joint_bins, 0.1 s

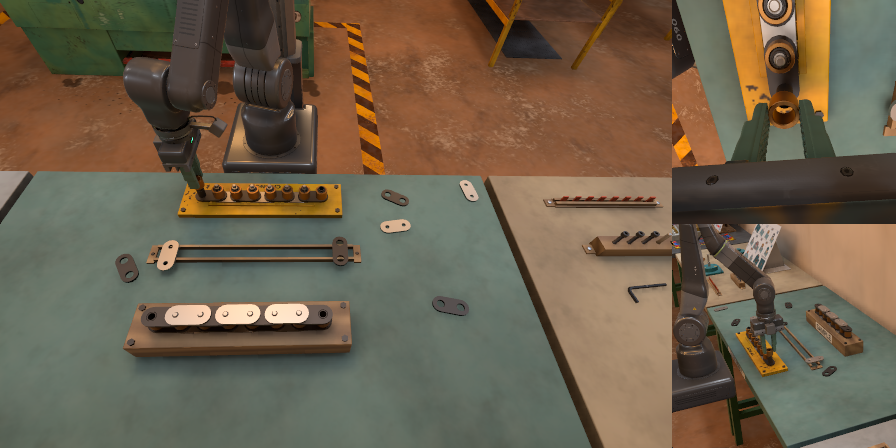R joints 15 15 121 0 44 -106, 309 -137 81, 0 0 -100, 100 1 0, 25. Torso joints 441. Base. Camera 837 140 626, -60 5 -80, 2 100 5

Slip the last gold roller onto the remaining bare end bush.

128 131 129 128 124 128 0 128 128 128 128
